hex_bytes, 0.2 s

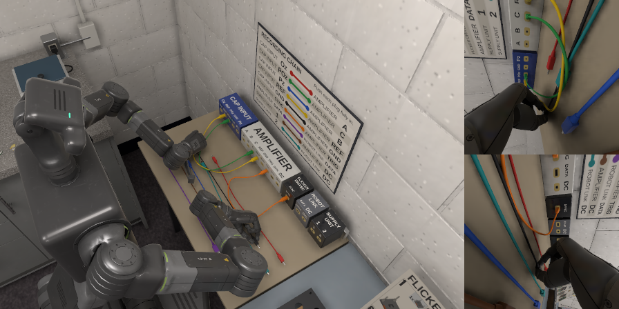R 71 1197 548, 40 71 -59, 87 -7 49, 0, tips 13 38 124, 16 58 126, 7 44 66, -10 41 58, -21 40 53. L -158 1195 954, -30 70 65, -87 8 -49, 0, tips 12 -38 125, 18 -57 127, 7 -44 67, -9 -40 59, -21 -40 54. Base. Camera 1209, 0 80 60, 100 0 0

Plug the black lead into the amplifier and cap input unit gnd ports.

803804801800800800FFF8008008008008008008018017E88008008007FC80A7F17EA8007DE800800800FFF7F689B82F7F376A8338007FF82B8018018227F3802813800800800
